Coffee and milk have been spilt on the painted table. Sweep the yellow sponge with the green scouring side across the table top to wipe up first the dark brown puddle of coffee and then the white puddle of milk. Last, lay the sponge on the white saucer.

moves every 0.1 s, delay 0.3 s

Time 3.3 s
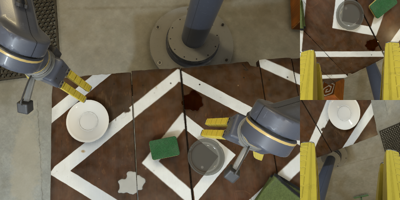C577 R444676301500600500408500540110e427620386 L553680265500600500408500540110e632634297

hold
L499502500499501501500
L498505500498503502500
L495511501497506504500
L493517501495510507496
L491521501493512508500
L491522501493513509500
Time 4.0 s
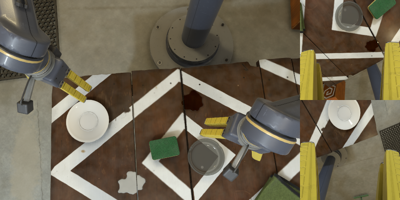C577 R444676301500600500408500540110e427620386 L552682265498600498410499543110e633635297

L490522501493513509500
L490522501492513509495
L490521501492513509500
L490521501493513509500e509532516
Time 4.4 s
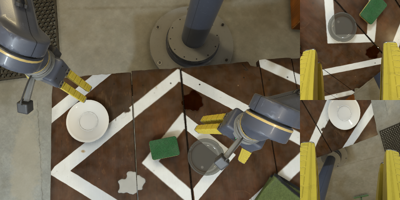C577 R444676301500600500408500540110e427620386 L548692265483598490421493561106e637650302

L490522501493513509500
L490522502492513509496
L491521501492513509500
L491522501492513510500
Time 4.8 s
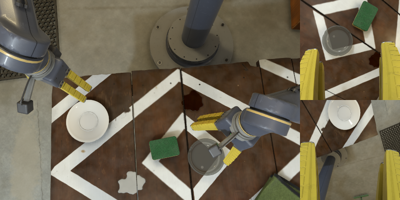C577 R444676301500600500408500540110e427620386 L544700266469594485435490575101e640660306

L490522502493513510500
L490522502493513509496
L489523501493513509500
L488524501493512509500
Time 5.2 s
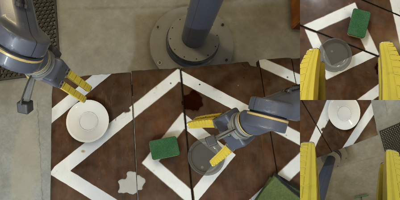C577 R444676301500600500408500540110e427620386 L540710266453587483452492588098e643672313

L485526501493512509500
L482529500493511508500
L483527499495508506500
L485519499497504503497
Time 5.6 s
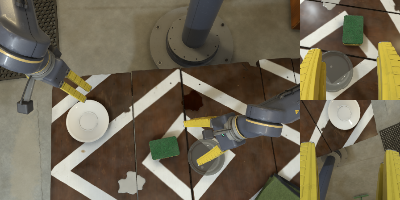C577 R444676301500600500408500540110e427620386 L533722267437576486474496596094e643683321

L491511499
hold
hold
hold
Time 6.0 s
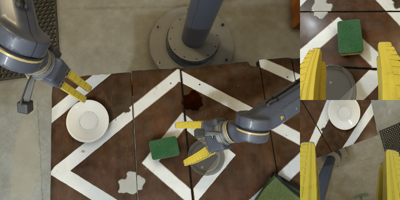C577 R444676301500600500408500540110e427620386 L527730267432572487482500598094e639687324

hold
hold
L494505499
L488512497500500500493
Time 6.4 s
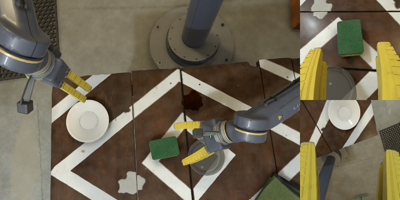C577 R444676301500600500408500540110e427620386 L527731267432572487481500598092e638688324

L481520496
L477524495500500500492
L480521497
L487514498
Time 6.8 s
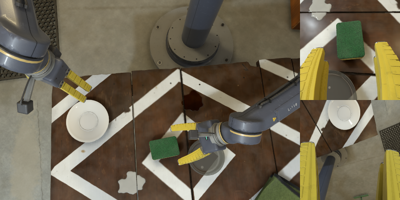C577 R444676301500600500408500540110e427620386 L523735265432572487481500598085e632690325

L494507499
hold
hold
L500500500500500500468
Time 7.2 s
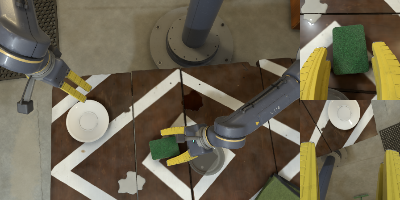C577 R444676301500600500408500540110e427620386 L516742264432572487482500598078e624691325

hold
hold
hold
hold
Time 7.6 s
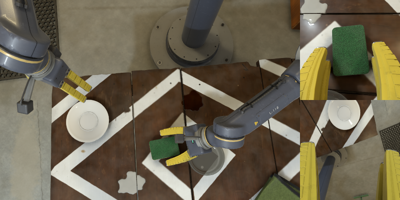C577 R444676301500600500408500540110e427620386 L516742264432572487481500598078e624691325

hold
hold
hold
hold
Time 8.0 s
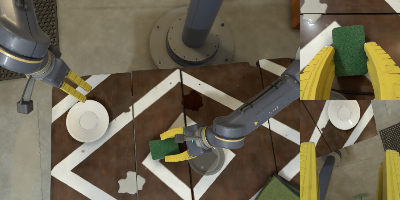C577 R444676301500600500408500540110e427620386 L516742264432572487481500598049e624691325

L500500500500500500497
hold
hold
hold
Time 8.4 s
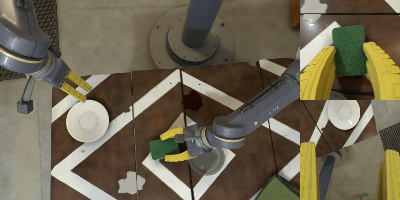C577 R444676301500600500408500540110e427620386 L516742264432572487481500598049e624691325

hold
hold
L502493502
L505486505
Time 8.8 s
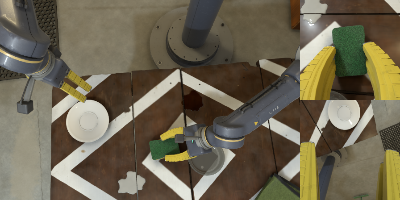C577 R444676301500600500408500540110e427620386 L516742264432572487481500598048e624691325

L511481510
L518481517
L526488525e536504511
L531497532
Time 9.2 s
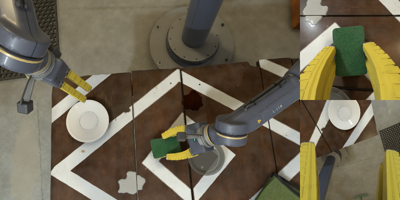C577 R444676301500600500408500540110e427620386 L518738266432572487481500598048e626691325

L534502535
L535502535
L534503534
L532503532
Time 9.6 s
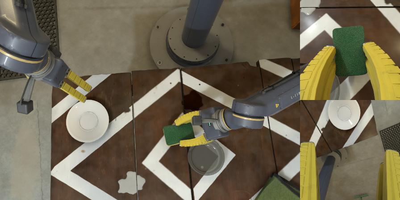C577 R444676301500600500408500540110e427620386 L530734278432572487481501598048e641692329

L525502525
L515501516
L506501507
hold
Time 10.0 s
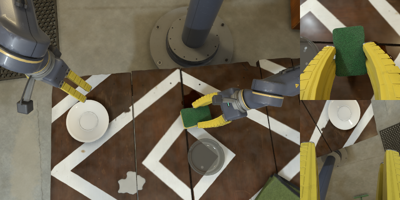C577 R444676301500600500408500540110e427620386 L545735292432572487481500598048e660692337

hold
L500507501
L500514502
L499518505e497510510
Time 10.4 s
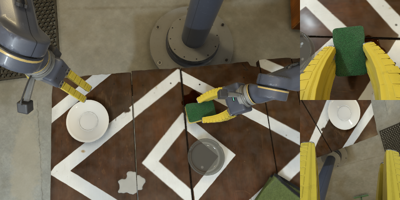C577 R444676301500600500408500540110e427620386 L547735295432572487481500598048e665691340

L498518508
L497511517
L496504526
L493502533
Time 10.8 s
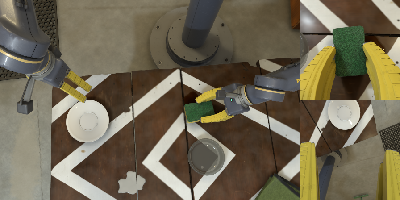C577 R444676301500600500408500540110e427620386 L547741296432572487482500598048e664694342

L492502535
L491501531
L490501524
L488501509
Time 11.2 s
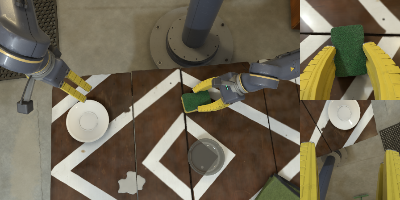C577 R444676301500600500408500540110e427620386 L544743309432572487481500598048e665699349

L488500495
L495501480
L503501470e496493487
L507500466
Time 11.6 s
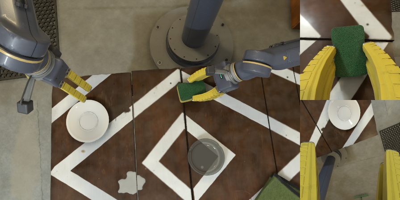C577 R444676301500600500408500540110e427620386 L540743314432572487481500598048e661702351

L506499467
L503494475500498500500
L497488484500496500500
L489481486499494500500
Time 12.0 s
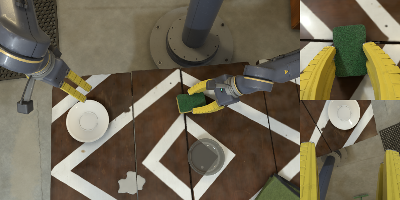C577 R444676301500600500408500540110e427620386 L541743300432572487482500598048e660698344

L480478482499491500500
L471486476500489500500
L464495471500488500500
L461500468500488500500
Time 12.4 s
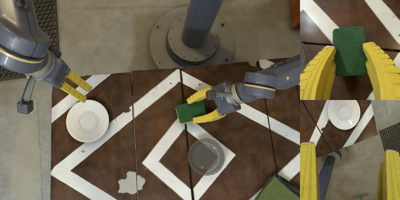C577 R444676301500600500408500540110e427620386 L538737294433572482475500597048e657697342

L460500467499487500500
L460500467499487500500
L459500467500487500500
L460501467500487500500
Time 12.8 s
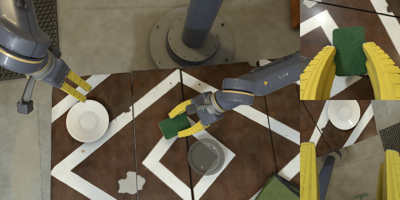C577 R444676301500600500408500540110e427620386 L520734279438572470456500590048e633701337

L460501467499487500500
L460501467499487500500
L460500467499487499500
L461500468499487499500
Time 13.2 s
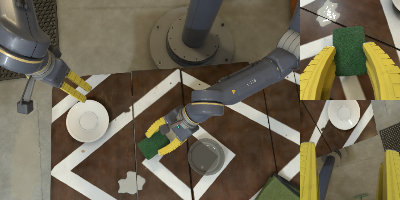C577 R444676301500600500408500540110e427620386 L505735267443572460442499581048e615701335

L463500470499488500500
L472501477499491500500
L483500486499494500500
L493500493
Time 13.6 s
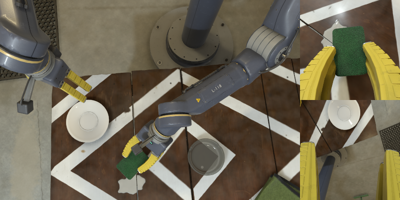C577 R444676301500600500408500540110e427620386 L487735253452572450428500569048e588693333

L498500498500499500500
hold
hold
L501508499
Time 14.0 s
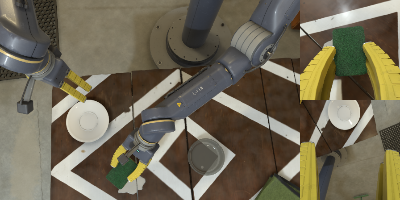C577 R444676301500600500408500540110e427620386 L480735247456572446423500564048e574685332

L502515497
L504518496
L507517495
L516511489
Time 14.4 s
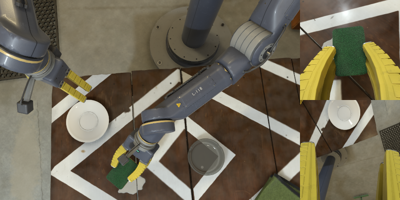C577 R444676301500600500408500540110e427620386 L481737247456572446423500563048e574685332

L524504481
L528502477
L525502477
L512501478
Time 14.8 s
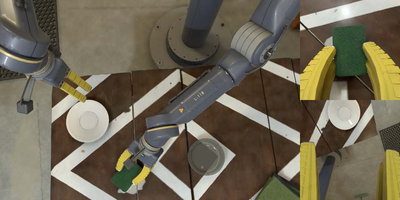C577 R444676301500600500408500540110e427620386 L487743242456572446423500564048e576684330

L499501480
L488501490
L482500500
L476500512
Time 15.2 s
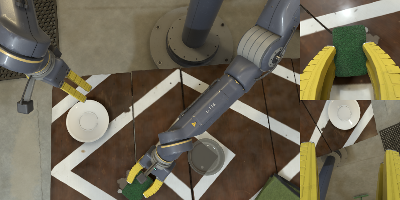C577 R444676301500600500408500540110e427620386 L492743233455572447423500564047e577680326

L472500520
L477496519
L483490515
L486480515
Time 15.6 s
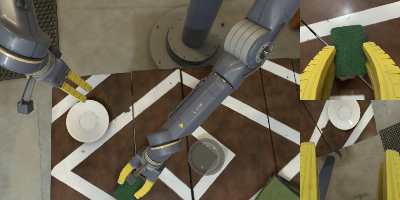C577 R444676301500600500408500540110e427620386 L484743235456572446423500564048e566672326

L487472519
L483477528e509518509
L478487538
L473495544
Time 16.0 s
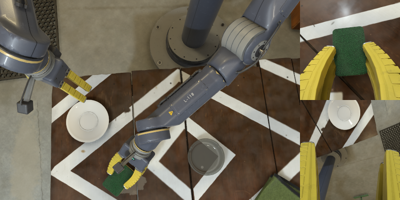C577 R444676301500600500408500540110e427620386 L476736243456572446423500563048e566676330

L472498545
L472500546
L472500547
L472500545
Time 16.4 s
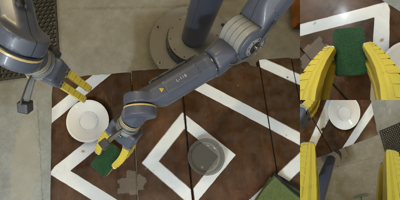C577 R444676301500600500408500540110e427620386 L467731260456572446423500563048e566684336

L474500542e484504522
L480500533e488502516
L487499521
L494500510
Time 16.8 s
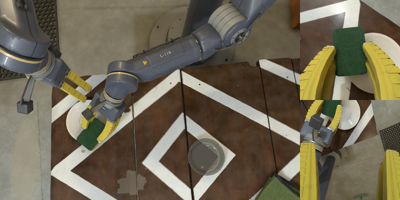C577 R444676301500600500408500540110e427620386 L454731282456572446423500563048e558689350

hold
hold
hold
L498508504
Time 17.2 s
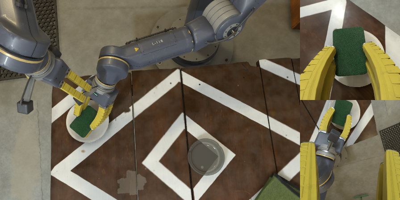C577 R444676301500600500408500540110e427620386 L450731288456572446423500563048e556689353

L495516507
L496519506e497497499
L498516503500500500527e500496494
L500510501e501497495
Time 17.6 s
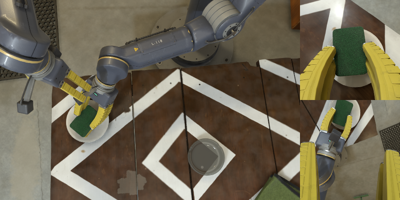C577 R444676301500600500408500540110e427620386 L449735289456572446423500563048e555689354

hold
L500500500
hold
hold
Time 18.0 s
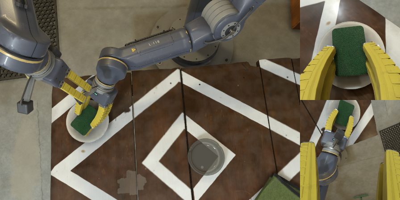C577 R444676301500600500408500540110e427620386 L449739290456572446423500563054e555688353

hold
hold
L503495503
L506490508500500500509
